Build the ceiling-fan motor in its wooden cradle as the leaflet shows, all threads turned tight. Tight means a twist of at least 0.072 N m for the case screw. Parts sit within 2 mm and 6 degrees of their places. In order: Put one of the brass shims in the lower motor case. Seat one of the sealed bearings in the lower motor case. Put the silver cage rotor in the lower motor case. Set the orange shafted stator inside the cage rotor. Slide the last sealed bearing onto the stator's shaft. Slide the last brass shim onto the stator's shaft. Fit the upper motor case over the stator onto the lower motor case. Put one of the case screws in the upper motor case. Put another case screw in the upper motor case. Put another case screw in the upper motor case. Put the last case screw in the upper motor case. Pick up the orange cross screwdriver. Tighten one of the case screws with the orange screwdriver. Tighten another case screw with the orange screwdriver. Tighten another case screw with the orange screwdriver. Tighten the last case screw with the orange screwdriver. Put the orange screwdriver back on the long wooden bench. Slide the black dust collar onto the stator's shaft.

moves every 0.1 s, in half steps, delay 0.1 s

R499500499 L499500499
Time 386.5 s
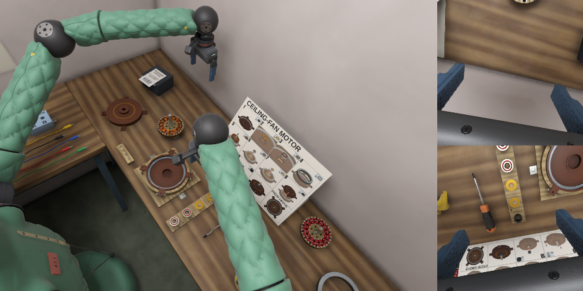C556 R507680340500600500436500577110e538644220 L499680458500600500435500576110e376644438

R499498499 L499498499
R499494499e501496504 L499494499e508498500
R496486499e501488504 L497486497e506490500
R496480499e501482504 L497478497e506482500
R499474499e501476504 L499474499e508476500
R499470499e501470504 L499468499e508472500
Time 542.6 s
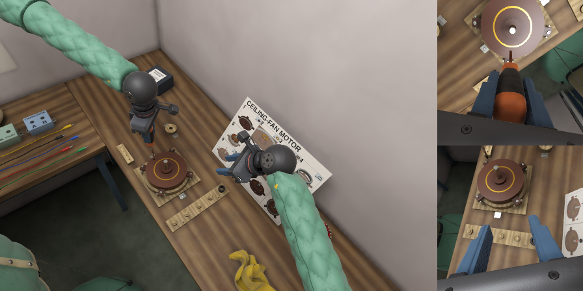C556 R520680349445575535552499585046e573645206 L457684373500600500499500400029e344602424

L455522503500396500500e455520491
L459530501500410500500e465518490
L469538500501428501500e476514496
L483542500501458501500e494514500
L493544499500480500500
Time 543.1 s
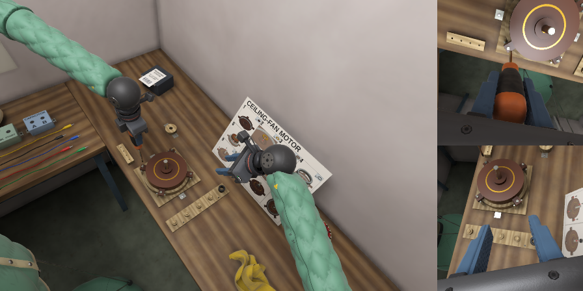C556 R520680349445576535552498585046e573645206 L447692375500600500572500431029e335607422

L497528497
hold
hold
hold
hold
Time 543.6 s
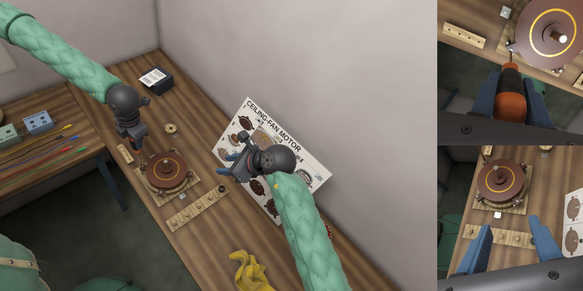C556 R520680349445576535552498585046e573646206 L446697375500600500576500435029e335608422

hold
L501500496
L503500497
hold
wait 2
L499510496
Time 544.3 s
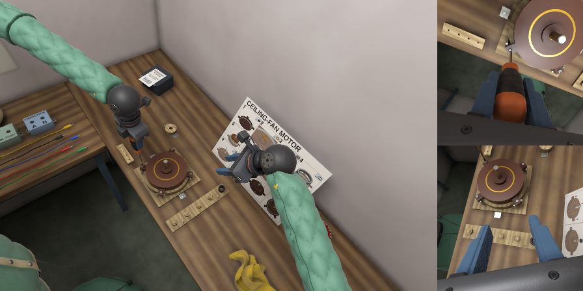C556 R520680349445575535552499585046e573646206 L447697375500600500576500434029e335608422

L497518497500506500500
L497514497500544500500
L500506497500586500500e511496503
L500506497500606500500
L500506497500612500500e511494503
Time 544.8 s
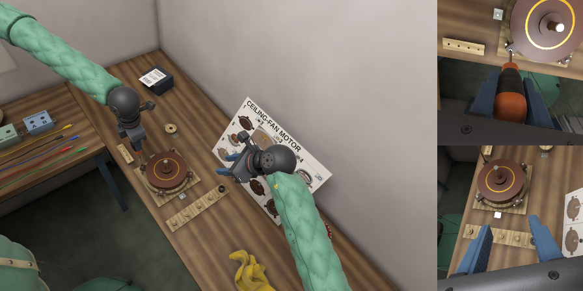C556 R520680349445575535552498585046e573646206 L446699375500600500542500409029e336608422

L500506497501610499500
L501504496500610500500e513492504
L501504496500612500500
L500504494500610500500e510490504
L499504496499612499500
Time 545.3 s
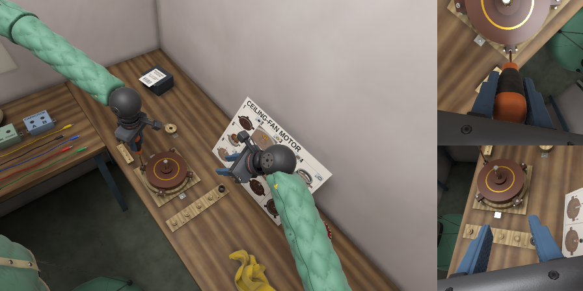C556 R520680349445575535552499585046e573645206 L447699375499600500444500417029e338606423

L499504496499610499500e506492503
L499504496500610500500
Re500500503 L499504496500608500500e511492503
L499504496500610500500
L499504496500610500500
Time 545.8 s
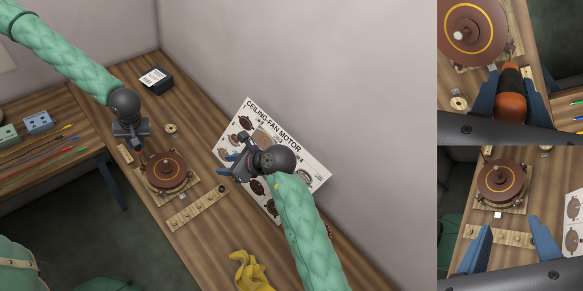C556 R520680349445575535552498585046e573645206 L447699374500600500400500505029e339603423

L499504496500612500500e510492501
L497504497500610500500
L497504497500610500500e510486501
L497504497500612500500
L497502497500598500500
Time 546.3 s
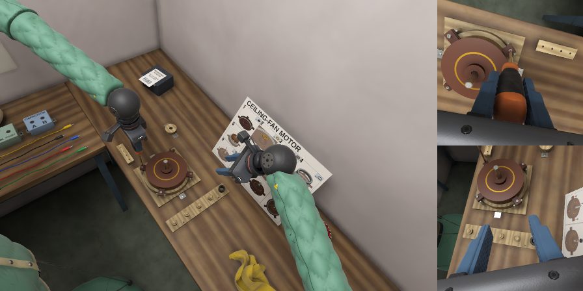C556 R520679349445575535552498585046e573645206 L446699374500600500453500588029e339601423

L500494497499544501500
L500486497499482501500
L500488497500434500500e503500500
L499494496500404500500e503504500
L500498497500392500500
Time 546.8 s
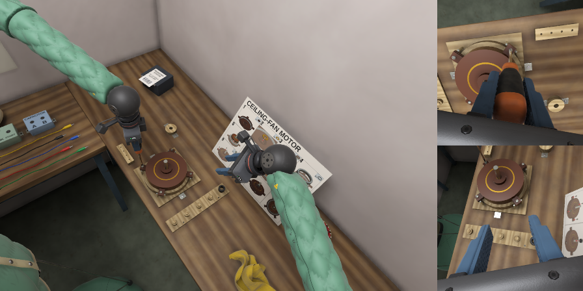C556 R520679349445575535552499585046e573645206 L446697374500600500451500587029e338601423

L501500499500390500500e508506500
L501500499500392500500
L500500497500392500500
L500500497500390500500e506510500
L501500499500392500500
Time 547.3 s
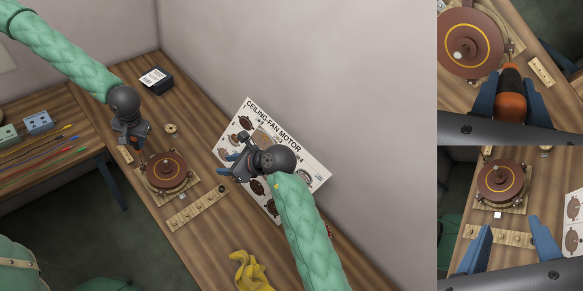C556 R520680349445575535552499585046e573645206 L447697374500600500400500503029e338603423

L499500499500394500500e503502500
L499500499500394500500
L500498500501390499500
L499500499501392501500e501510501
L497500497500392500500
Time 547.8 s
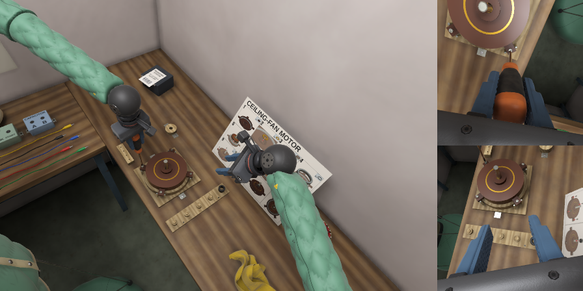C556 R520680349445575535552499585046e573645206 L447697375500600500445500416029e337605423

L500498497500390500500e506506500
L499500499500390500500
L500500497500392500500e501504501
L497500497500392500500
L499498496501390501500
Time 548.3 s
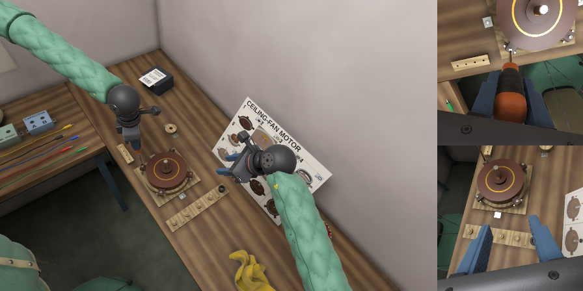C556 R520680349445575535552498585046e573645206 L446697375500600499552499414029e335607422

L499500496501390501500e503506503
L499500496500392500500
L499500499500390500500e500506500
L497500497500390500500
L499500496500400500500e506506500
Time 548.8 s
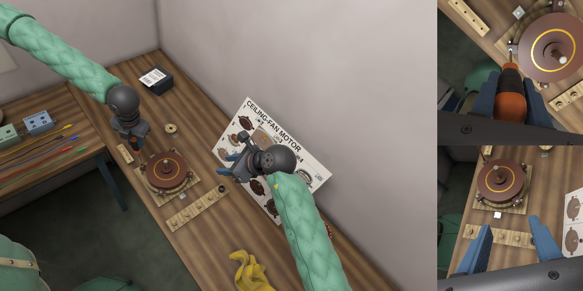C556 R520679349445575535552498585046e573645206 L446697375500600500600500490029e334609422

L499500496500438500500
L500498497500478500500
hold
hold
L500510497
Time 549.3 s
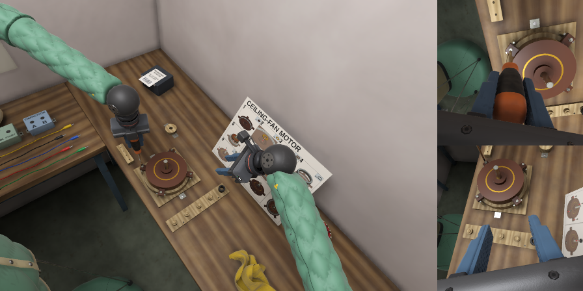C556 R520680349445576535552498585046e573645206 L446697374500600499596500528029e334610422

L501518499501506501500
L501514499501544501500
L500506497500586500500e511494503
L499506499501604499500
L499506499501608499500
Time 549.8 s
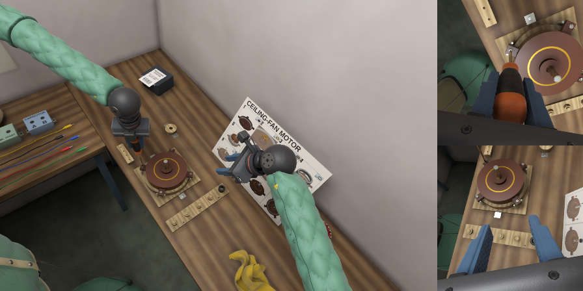C556 R520680349445575535552498585046e573645206 L446699375500600500597500476029e336609422

L500506497500608500500e510492504
L500506497500610500500
L500506497500610500500
L500506497500608500500e511494503
L500506497500608500500
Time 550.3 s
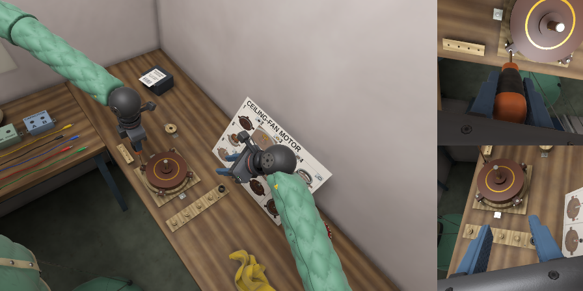C556 R520680349445575535552498585046e573645206 L447699375500600500541500409029e337607423

L500506497500606500500e510490504
L499506496500608500500
L499506496500610500500e511494503
L499506496500614500500
L499506496500612500500e510492504
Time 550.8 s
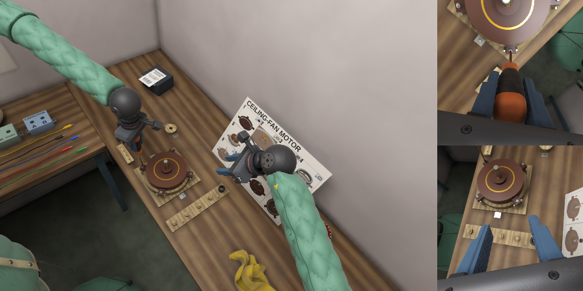C556 R520680349445575535552499585046e573645206 L447699375500600500444500417029e338605423

L499506496500614500500
Re500500503 L499506496500610500500e510490501
L499506496500610500500
L499506496500608500500e513492501
L497506497500610500500
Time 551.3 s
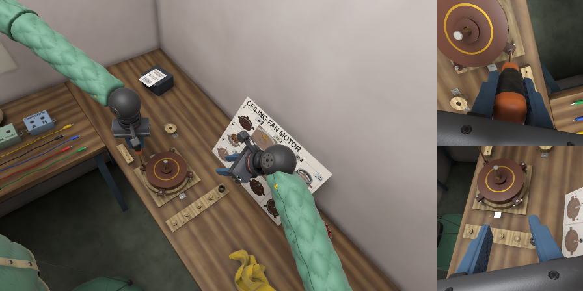C556 R520680349445575535552498585046e573645206 L447699374500600500400500507029e339602423

L497506497500608500500
L497506497500610500500e510492501
L497506497500608500500
L497506497500606500500e513488501
L497504497501596501500
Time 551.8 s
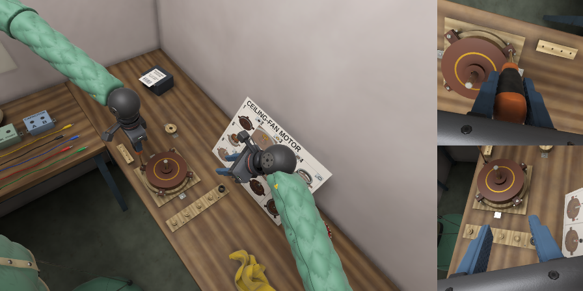C556 R520680349445575535552499585046e573645206 L446699374500600500462500592029e339600423

L499496499501546501500
L499488499500488500500
L500486497500438500500
L500494494500406500500e504502501
L501500496500394500500
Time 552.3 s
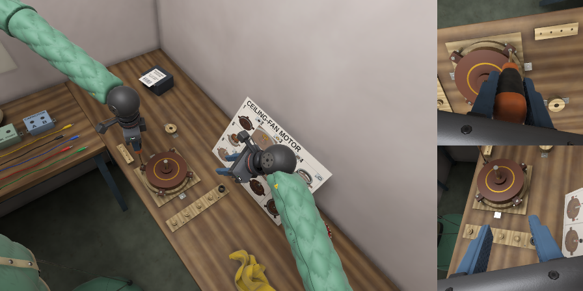C556 R520680349445576535552498585046e573645206 L446697374500600500452500588029e339600423

L501500499500392500500
L500500497500392500500e504504501
L500500497500392500500
L500498497500390500500
L499500499500392500500e504512499
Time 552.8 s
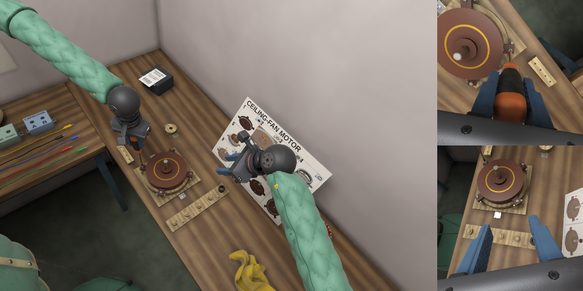C556 R520680349445575535552498585046e573645206 L447697374500600500400500505029e338602423

L501500499500392500500
L501498499500392500500e506508500
L499500499500394500500
L497500497501390499500e501506499
L499500499501388499500
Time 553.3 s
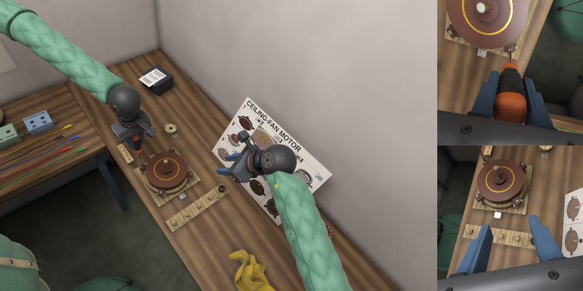C556 R520680349445575535552499585046e573645206 L447697375500600500443500418029e337604423

L499500499500392500500e506506500
L499500499500392500500
L500498497500392500500
L497500497500392500500e506504500
L497500497500392500500
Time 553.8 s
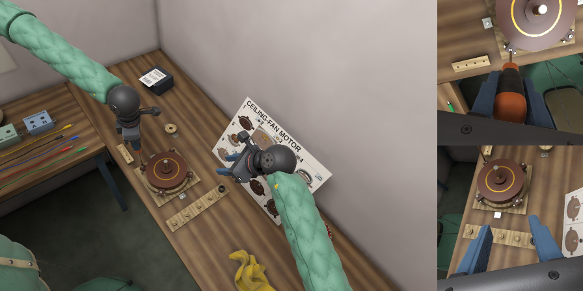C556 R520680349445575535552499585046e573645206 L446697375500600500541500409029e336606422

L500498497500390500500
L499500496500390500500e506508500
L500500497500392500500
L500500497500392500500
L497500497500398500500e503506500
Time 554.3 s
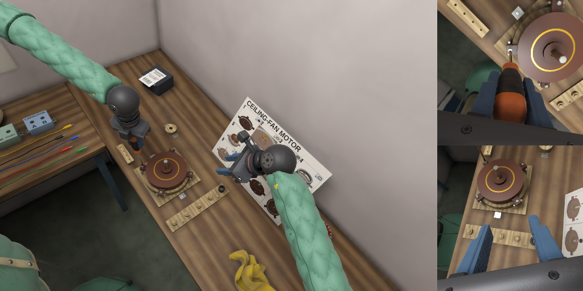C556 R520680349445575535552499585046e573645206 L446697375500600500599500487029e335609422

L497500497500432500500
L500500497500474500500
hold
hold
L499508496
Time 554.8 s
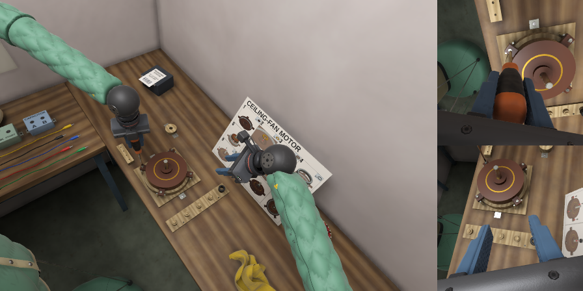C556 R520680349445576535552499585046e573645206 L446697375500600500596500528029e335609422

L497516494500508500500
L499512496500546500500
L500504497500584500500e511492503
L500504497500604500500
L500504497500608500500
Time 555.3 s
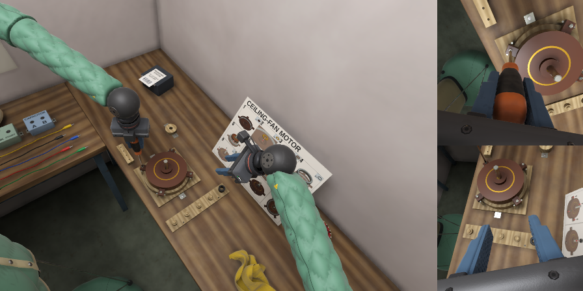C556 R520679349445575535552498585046e573645206 L446699375500600500599500487029e336608422

L500504497500608500500e511494503
L500504497500610500500
L500504497500608500500
L500504497500608500500e511494503
L500504497500608500500
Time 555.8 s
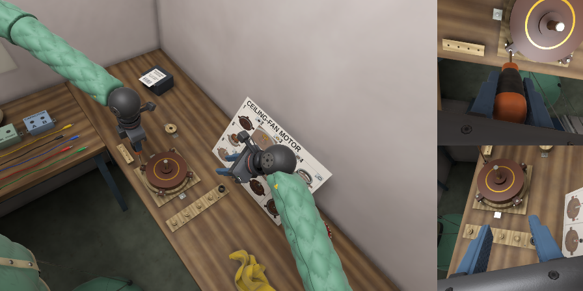C556 R520680349445575535552499585046e573645206 L446699375500600500542500409029e337607423

L500504497500610500500e513488504
L500504497500608500500
L500504497500608500500
L499504496500608500500e510494504
L499504496500610500500
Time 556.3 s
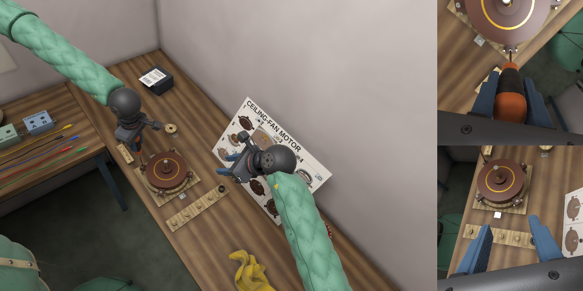C556 R520680349445575535552499585046e573645206 L447699375500600500444500417029e338604423

Re500500506 L500504494500612500500e511490503
L499504496500610500500
L499504496500610500500e510492501
Re497508503 L499504496500608500500
L499504496499608501500
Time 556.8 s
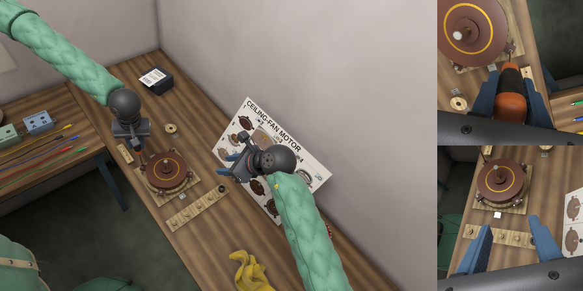C556 R520679349445575535552498585046e573645206 L447699374500600501400500505029e339602423

L499504496499608501500e508492503
L496504496500606500500
L496504496500608500500e510486501
L497504497499606501500
L500504497499604501500
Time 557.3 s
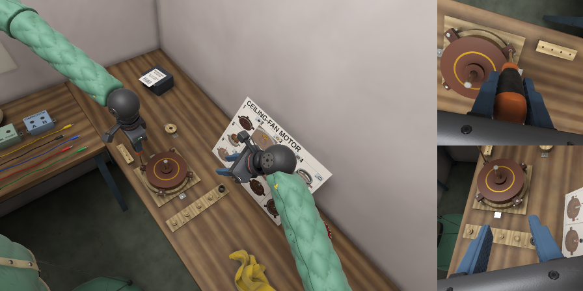C556 R520680349445576535552498585046e573645206 L446699374501600501451500587029e340599423

L499496496499552501500
L499486496500490500500e503494500
L499486496500440500500e503496500
L500494497500410500500e501502501
L500500497500396500500
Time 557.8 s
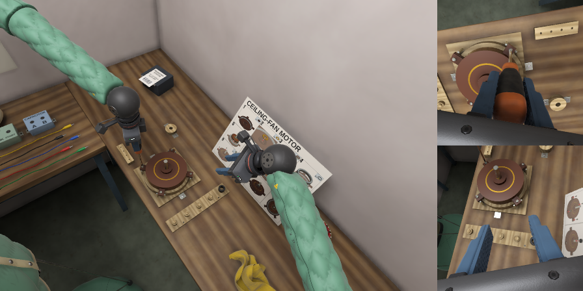C556 R520680349445576535552498585046e573645206 L446697374500600500447500585029e339599423

L501500499500390500500e504506501
L501498499500390500500
L500498497500392500500
L500500497500392500500e499510501
L500500497501392499500
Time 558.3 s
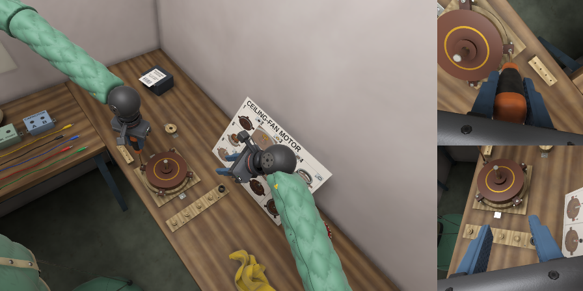C556 R520680349445575535552499585046e573645206 L446697374500600500400500508029e339601423

L501500499501392499500e506508500
L500500500500392500500
L499500499500392500500e503508500
L499500499500390500500
L499498499500392500500e500504500
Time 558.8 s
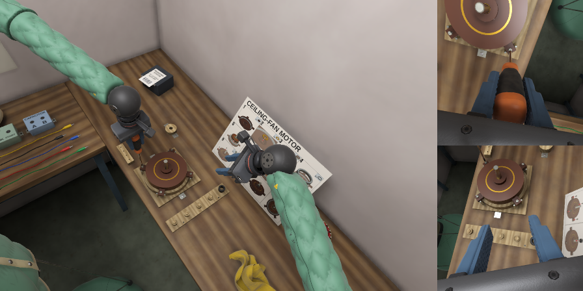C556 R520680349445575535552499585046e573645206 L447697374500600500441500419029e337604423

L499500499500392500500
L500500497500392500500
L497500497500392500500e503506500
L497500497501392501500
L500498497501390501500
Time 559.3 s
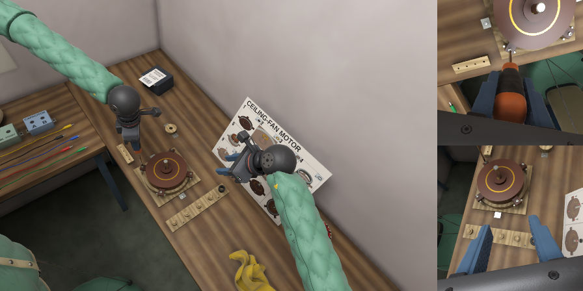C556 R520680349445576535552499585046e573645206 L446697375500600499538500407029e336605423

L499500496500390500500e503508500
L497500497501390499500
L497498497501392499500e500502500
L499500496500390500500
L501500496500394500500
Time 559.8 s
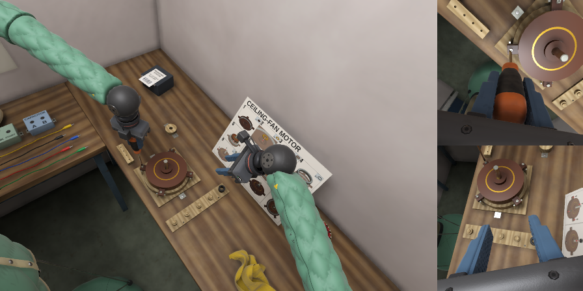C556 R520679349445575535552499585046e573645206 L446697375500600500599500485029e335607422

L500500497500430500500
L500498497500474500500
hold
hold
L499510499500500500500
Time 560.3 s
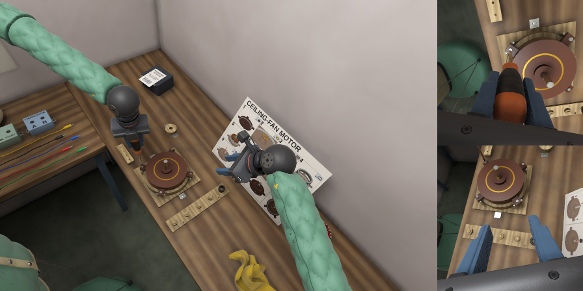C556 R520680349445575535552499585046e573645206 L446697374500600500596500527029e335609422

L497518497500506500500
L499514496500544500500e514498503
L500506497500584500500e517490503
L500506497500604500500
L500506497500608500500
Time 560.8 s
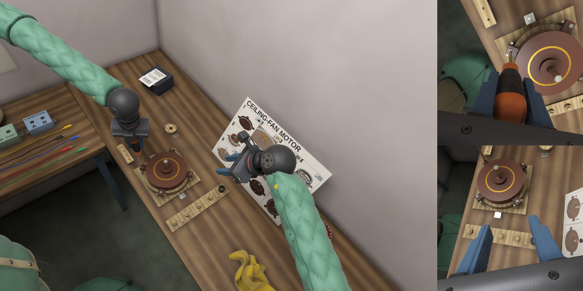C556 R520680349445575535552498585046e573645206 L446699375500600500599500485029e336608422

L500506497500608500500e511496503
L500506497500608500500
L500506497500606500500e511492503
L499506496500606500500
L499506496500610500500e513490504
